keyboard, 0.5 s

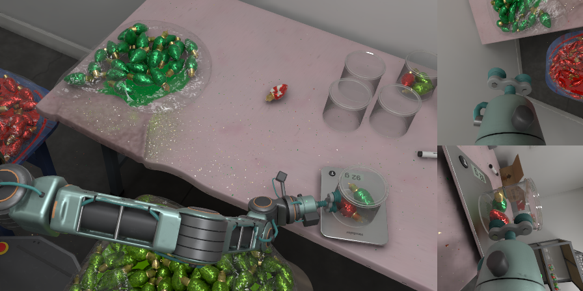R 342 1065 683, 98 0 22, 1 -100 -1, 40. L -502 787 1145, 38 76 52, -67 62 -41, 40. Camera 1134, 4 78 62, 100 -5 0

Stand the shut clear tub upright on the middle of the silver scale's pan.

R> a9 r2 s1
